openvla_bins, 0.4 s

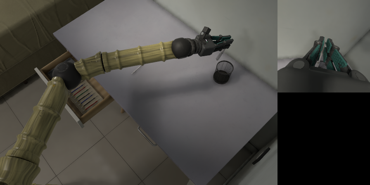R 389 -223 1134, 93 -17 32, 32 82 -48, 9. Camera 1916, -7 -48 -87

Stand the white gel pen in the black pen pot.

157 139 118 128 125 123 0
